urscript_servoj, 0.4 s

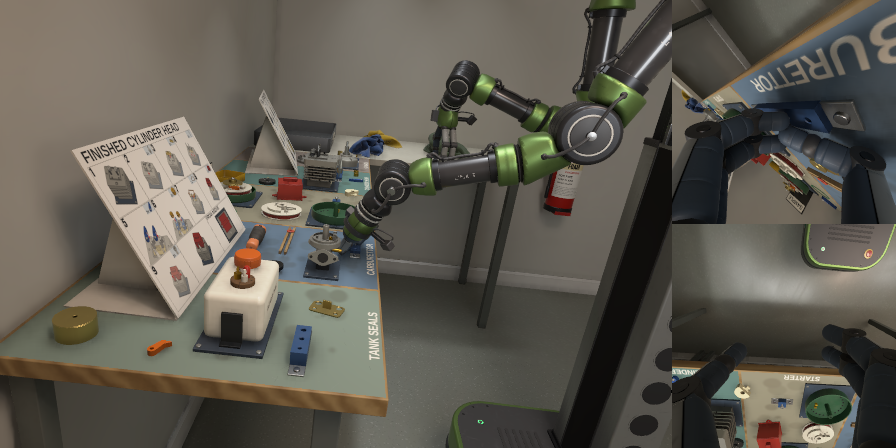R joints 10 -13 124 -37 -94 -118, 375 -338 176, 0 0 -100, -18 98 0, 73, tips 0 -46 146, 12 45 147, -12 45 147. L joints -10 17 55 10 -43 -110, 603 10 17, 10 -75 -66, 62 56 -55, 0, tips 0 4 128, 12 -4 130, -12 -4 131. Torso joints 796. Base. Camera 607 1033 426, 4 -94 -34, -99 -7 9
servoj([0.1659, -0.2310, 2.1641, -0.6499, -1.6358, -2.0634]) # right
rq_move(107) # right
set_thumb([0.000, -0.046, 0.146]) # right
set_index([0.012, 0.045, 0.147]) # right
set_middle([-0.012, 0.045, 0.147]) # right
servoj([-0.1814, 0.3040, 0.9651, 0.1808, -0.7492, -1.9119]) # left
rq_move(255) # left
set_thumb([0.000, 0.004, 0.128]) # left
set_index([0.012, -0.004, 0.130]) # left
set_middle([-0.012, -0.004, 0.131]) # left
set_torso([0.796])
set_base([0.000, 0.000, 0.0000])

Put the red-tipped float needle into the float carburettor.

rq_move(106) # right
servoj([-0.1857, 0.3069, 0.9617, 0.1776, -0.7483, -1.9067]) # left
set_thumb([0.000, 0.005, 0.129]) # left
set_index([0.012, -0.005, 0.130]) # left
set_middle([-0.012, -0.005, 0.131]) # left
set_base([0.000, 0.000, 0.0001])
